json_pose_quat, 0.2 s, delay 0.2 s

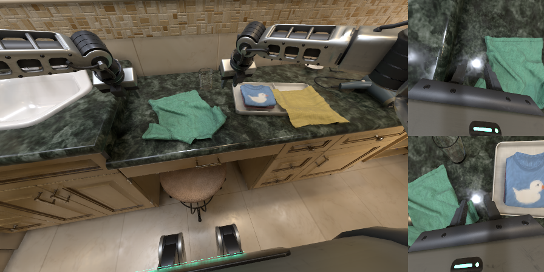R 622 -184 130, 50 3 -87, 7 -100 0, 40. L 597 195 130, 50 4 -87, 6 -100 -1, 39. Base. Head -8 50. Camera 116 -11 430, 64 -9 -77, -14 -99 0
{"right": {"position": [0.622, -0.184, 0.130], "rotation": [0.008, -0.966, -0.035, -0.258], "gripper": 0.040}, "left": {"position": [0.597, 0.195, 0.130], "rotation": [0.011, -0.965, -0.030, -0.260], "gripper": 0.039}, "base": [0.000, 0.000, 0.000], "head": [-0.139, 0.873]}

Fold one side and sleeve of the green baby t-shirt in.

{"right": {"position": [0.616, -0.182, 0.116], "rotation": [0.006, -0.972, -0.058, -0.229], "gripper": 0.037}, "left": {"position": [0.582, 0.189, 0.116], "rotation": [0.011, -0.976, -0.001, -0.216]}, "head": [-0.140, 0.875]}
